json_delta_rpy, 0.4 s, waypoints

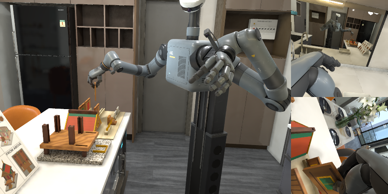R 484 -416 1158, -6 -42 -90, 99 -13 0, 2, tips 16 37 123, 24 55 125, 6 55 124, -13 42 56. L 330 492 1362, 75 -3 -66, -15 -98 -13, 96, tips 17 13 122, 29 -106 123, 6 -107 125, -18 -107 121. Base. Camera 734 1045 1493, -37 -89 -27, -93 37 3

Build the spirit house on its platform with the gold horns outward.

{"right": {"position": {"x": 71.5, "y": 126.0, "z": 12.7}, "rotation": {"roll": 0.1, "pitch": 0.4, "yaw": 21.3}, "grip": 0.00, "thumb": {"thumb_x": 5.2, "thumb_y": 33.0, "thumb_z": -16.8}, "index": {"index_x": -1.1, "index_y": -17.4, "index_z": -8.3}, "middle": {"middle_x": 0.0, "middle_y": -16.9, "middle_z": -9.9}, "ring": {"ring_x": 0.1, "ring_y": 0.0, "ring_z": -0.1}}}
